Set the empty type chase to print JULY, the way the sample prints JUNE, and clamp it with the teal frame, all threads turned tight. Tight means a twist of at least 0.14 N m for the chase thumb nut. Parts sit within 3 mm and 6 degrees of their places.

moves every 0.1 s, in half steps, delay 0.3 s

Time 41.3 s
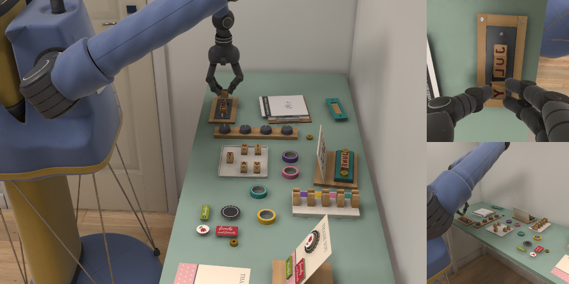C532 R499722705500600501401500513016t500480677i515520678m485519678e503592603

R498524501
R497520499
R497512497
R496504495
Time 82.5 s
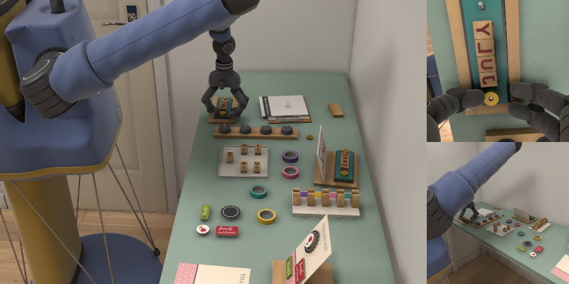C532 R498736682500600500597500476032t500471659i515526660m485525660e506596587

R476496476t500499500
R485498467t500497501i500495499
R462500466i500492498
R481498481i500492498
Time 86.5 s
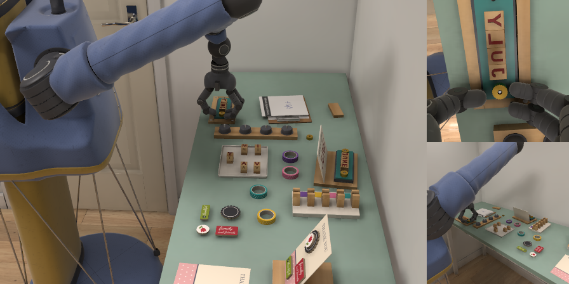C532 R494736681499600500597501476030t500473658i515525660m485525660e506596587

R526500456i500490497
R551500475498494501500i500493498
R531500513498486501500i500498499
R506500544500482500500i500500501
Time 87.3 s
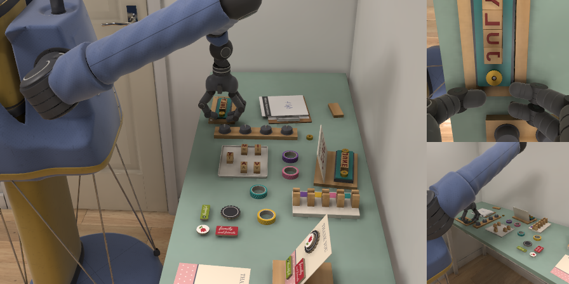C532 R496736677500600500599500485030t500473658i515525660m485525660e506596584

hold
hold
Rt500505500i500495500m500495500
hold
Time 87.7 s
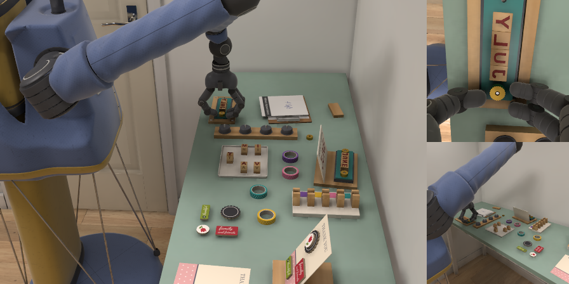C532 R496736680500600500599500490030t500473658i515526660m485525660e506596585

Ri500495500
Rt500503500i500495500m500495500
Ri500495500m500495500
Rt500503500i500495500
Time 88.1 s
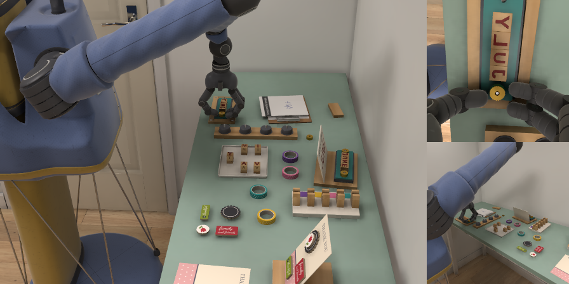C532 R496736680500600500599500489024t500476658i515523660m485522660e506596585

Rt500499500i500495500m500495500
Ri500498500m500495500
Ri500500499
Rm500495500
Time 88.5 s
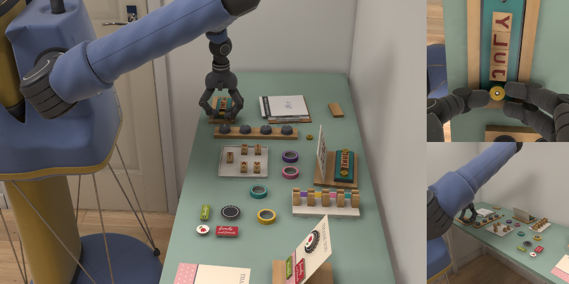C532 R496736680500600500599500489016t500479659i515517660m485517660e506596585

Rm500495500
Rm500495500
Rt500504499i500498499m500499499
Rt500509497i500494498m500497498
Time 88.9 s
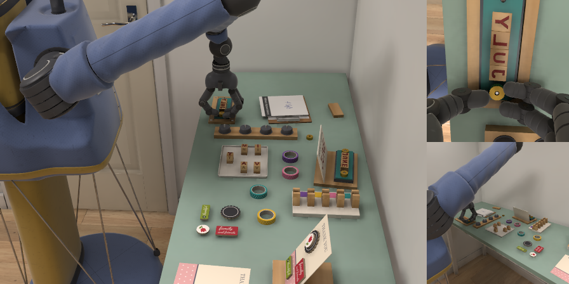C532 R496736680500600500599500489014t500477659i515517660m485511660e506596585

Rt500513494i500491496m500494496
Rt500509495i500492496m500496497
R499498503500508500500t500510495i500489495m500495498e499498503
R497498503500520500500t500508496i500490496m500499500e500502500
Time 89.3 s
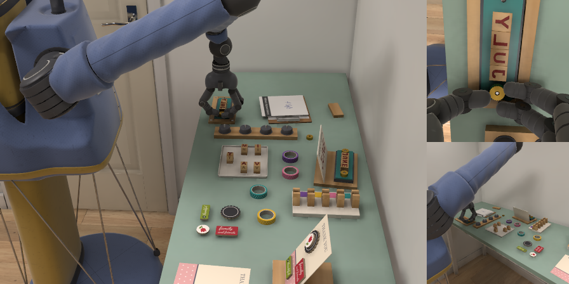C532 R496736680500600500599500489010t500480658i515517660m485508659e506596585

R496498501500538500500t500506497i500492496m500501501
R496500501500554500500t500507497i500490496m500501501
R496500501498564501500t500508496i500489495m500499500
R495500504498566501500t500509495i500488494m500498499
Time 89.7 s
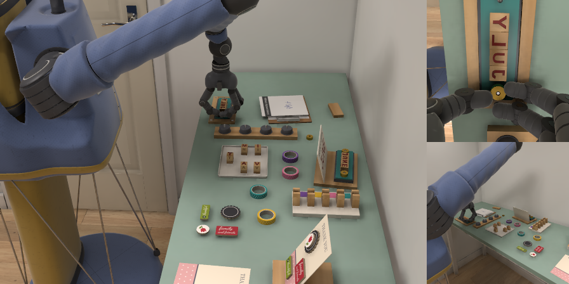C532 R495736680500600500598500480006t500482658i515518661m485503656e506596585

R494500502498556501500t500511494i500487493m500497498
R496500501500542500500t500512493i500485492m500497497
R496500501500530500500m500497498
R496500499500520500500t500514493i500483492m500496499
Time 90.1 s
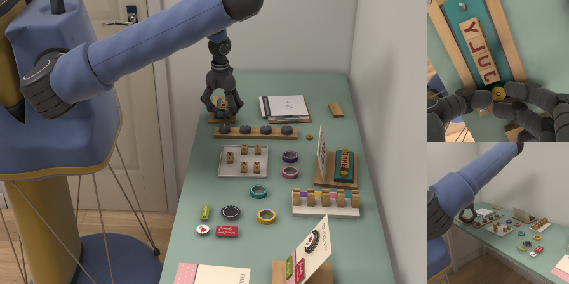C532 R495736680500600500580500440006t500482658i515518661m485503656e508600584

R497500499498512501500
R497500499498506501500
hold
hold
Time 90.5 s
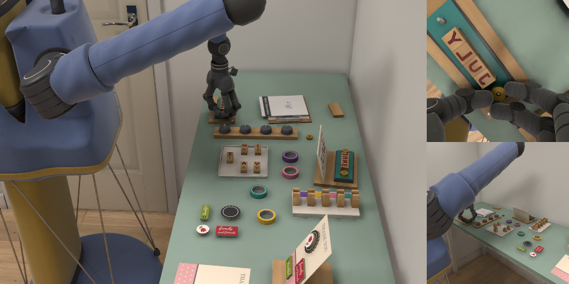C532 R494736681500600501567500426004t500482658i515518661m485499654e508601584

R499502498500502500500t500507496i500491496
Rt500500499i500499500
Rt500498500i500502500m500502500
Rt500497500i500503500m500503500
Rt500496500i500505500m500505500
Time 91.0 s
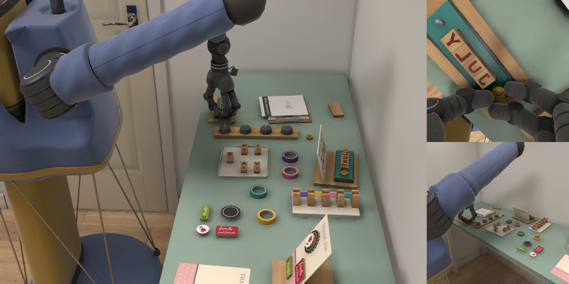C532 R495735681500600500566500425003t500482659i515518662m485498654e508601584

Rt500493500i500508499m500514502
Rt500488500i500509499m500517503
R497498503t500493500i500506499m500518504
Rt500498500i500501500m500516504
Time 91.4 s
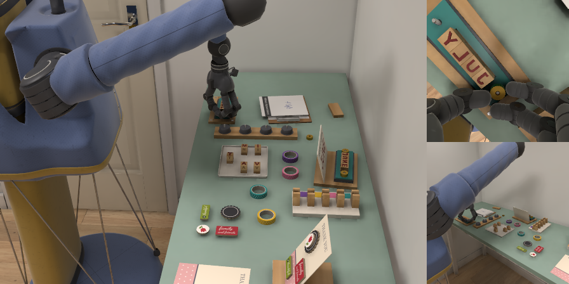C532 R495736680500600500566500425013t500477659i515522661m485503655e509602584

Rt500502500i500499500
hold
hold
hold
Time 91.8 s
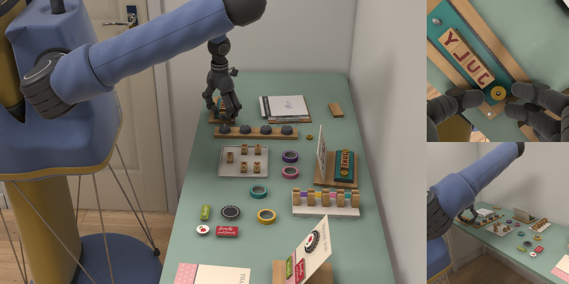C532 R494736680500600500566500425031t500471658i515527661m485522659e509602584

hold
R498494501
R498488501e496490499
R499480503
R501474502500502500500
R511462496500508500500
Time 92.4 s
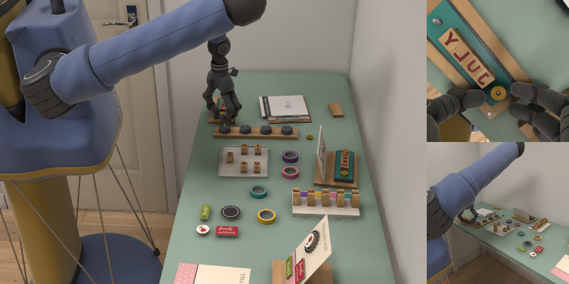C532 R494735680500600500566500425031t500472659i515527661m485525660e508601584

R527454487500518500500
R559462473500532500500
R589476457498546501500
R608490449498554501500e500512441
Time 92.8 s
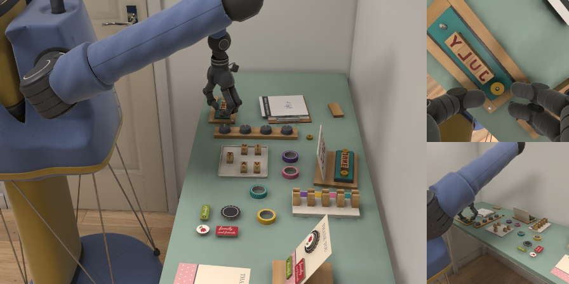C532 R496730680500600500564500423031t500472659i515527661m485525660e507598582

R611496448499556498500
R613498445499558498500m500501500
R613498445497558499500
R613498447497556499500
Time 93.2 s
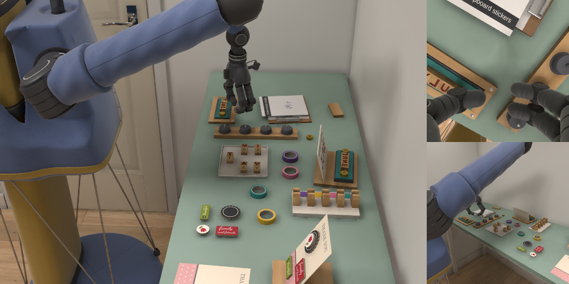C532 R512725671499600500538501408031t500472659i515526661m485525660e506597571

R613498447499556498500e506524473
R613500445499556496500e505522477
R611502446499556496500e508526485
R601508453499552498500
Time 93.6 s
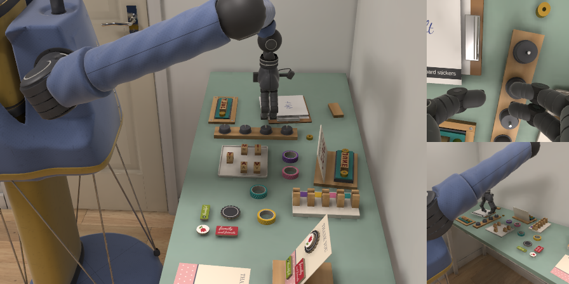C532 R537725659499600500497500400032t500472658i515526661m485526660e507602561

R586514460499544498500
R555520476497530497500
R526518490497518497500
R506512500499508496500
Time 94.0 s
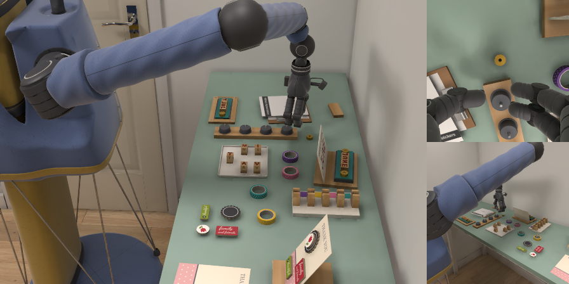C532 R563726646498600501454500411032t500472659i515526661m485526660e508609556

hold
hold
R499496503500500500500
hold
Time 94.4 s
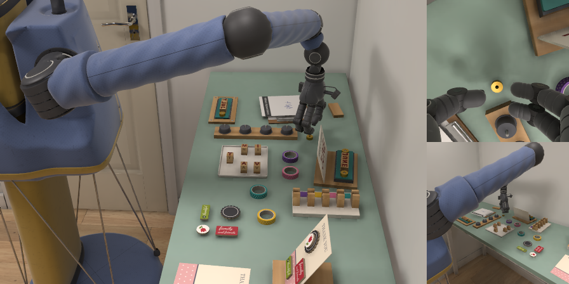C532 R569730644500600500443500418032t500472659i515526661m485526660e509612557

hold
hold
hold
hold
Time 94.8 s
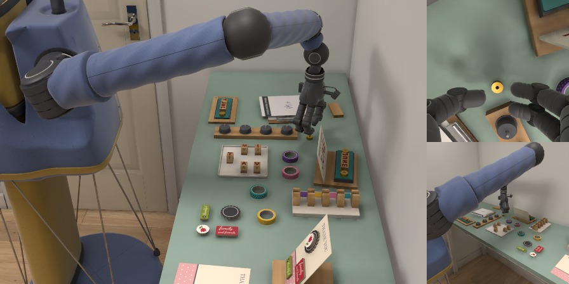C532 R569730644500600500443500418032t500472659i515526661m485526660e510612557

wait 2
R497518503
R496536506
R497544505
R499534503499500498500
R496524501
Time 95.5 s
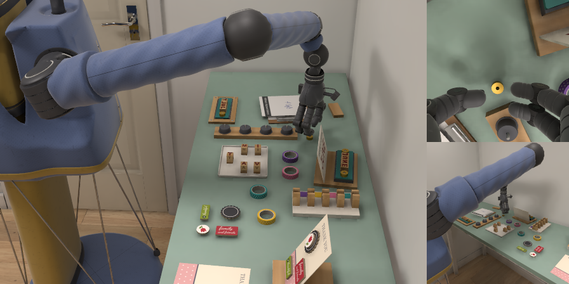C532 R568733644500600500443500418032t500472659i515526661m485526660e510613557

R498512501
hold
hold
hold
